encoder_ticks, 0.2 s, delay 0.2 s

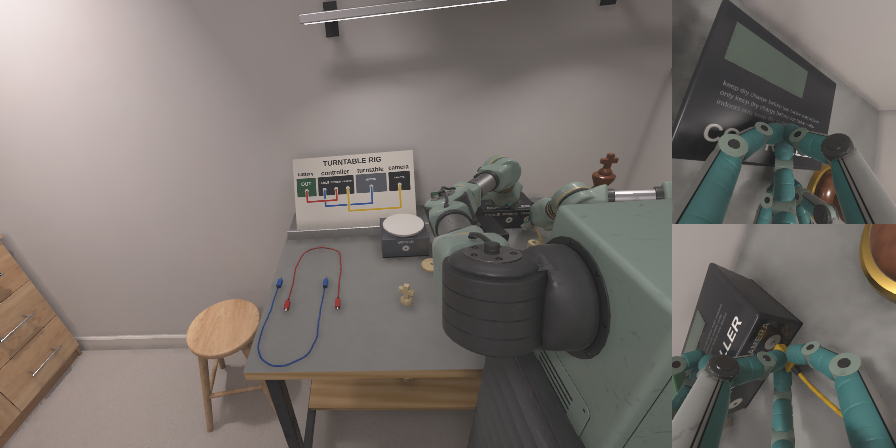R joints 76 31 -95 92 50 -74 -78, 683 -159 44, 73 -2 -68, -68 1 -73, 4, tips 0 -6 143, 11 4 145, -11 5 145. L joints 73 -2 -71 47 68 -57 -150, 745 -101 85, 58 -40 -71, 59 -40 70, 0, tips 0 6 147, 5 -3 147, -5 -3 147. Torso joints 332. Base. Camera -232 342 629, 85 11 -51, 6 -99 -10
2910,2402,961,3094,2615,1201,1156,4,0,-6,143,11,4,145,-11,5,145,2877,2020,1245,2578,2825,1405,341,0,0,6,147,5,-3,147,-5,-3,147,332,0,0,2048

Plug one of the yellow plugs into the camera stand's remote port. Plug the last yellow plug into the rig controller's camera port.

2913,2390,962,3053,2617,1230,1129,17,0,-6,143,-22,-3,121,22,-2,121,2875,2013,1246,2561,2829,1410,330,33,0,-19,131,-24,13,122,24,14,121,332,0,0,2048
